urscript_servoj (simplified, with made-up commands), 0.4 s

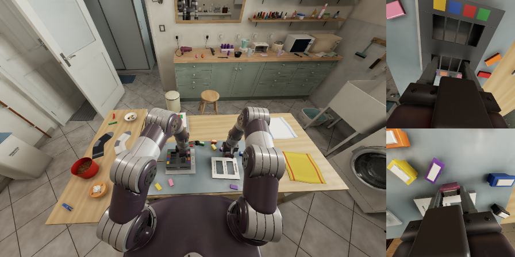R joints 10 51 23 87 0 19 -8, 462 -257 48, 0 0 -100, -2 -100 0, 44. L joints -21 45 25 88 -1 22 113, 439 45 79, -1 1 -100, 100 1 -1, 60. Torso joints 784. Base. Camera 21 -3 856, 65 -2 -76, -3 -100 0
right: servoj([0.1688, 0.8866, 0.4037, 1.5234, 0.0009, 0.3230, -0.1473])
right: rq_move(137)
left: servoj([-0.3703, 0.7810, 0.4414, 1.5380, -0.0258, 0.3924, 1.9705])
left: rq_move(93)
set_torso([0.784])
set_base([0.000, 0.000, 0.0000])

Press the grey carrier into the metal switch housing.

right: servoj([0.1689, 0.8892, 0.4034, 1.5212, 0.0007, 0.3235, -0.1470])
right: rq_move(165)
left: servoj([-0.3248, 0.7358, 0.4489, 1.5781, -0.0270, 0.3901, 1.9262])
set_base([0.000, 0.000, 0.0001])
